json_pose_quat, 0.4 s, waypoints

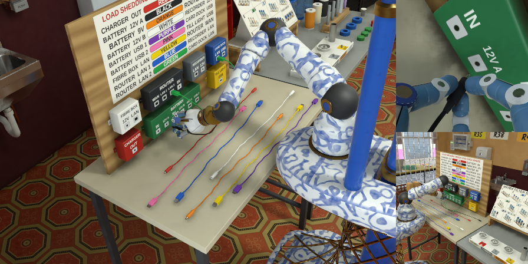R 597 171 68, 84 5 -54, 31 -86 40, 8, tips 0 -13 146, 10 6 145, -10 4 146. Base. Camera -273 1089 975, 52 -61 -60, -80 -60 -8
{"arm": {"position": [0.597, 0.171, 0.068], "rotation": [0.103, 0.844, 0.240, 0.468], "gripper": 0.008, "thumb": [0.000, -0.013, 0.146], "index": [0.010, 0.006, 0.145], "middle": [-0.010, 0.004, 0.146]}, "base": [0.000, 0.000, 0.000]}

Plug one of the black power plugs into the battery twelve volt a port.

{"arm": {"position": [0.607, 0.173, 0.067], "rotation": [0.110, 0.841, 0.245, 0.470], "gripper": 0.000, "thumb": [-0.001, 0.003, 0.138], "index": [0.003, -0.001, 0.140], "middle": [0.003, -0.008, 0.136]}}
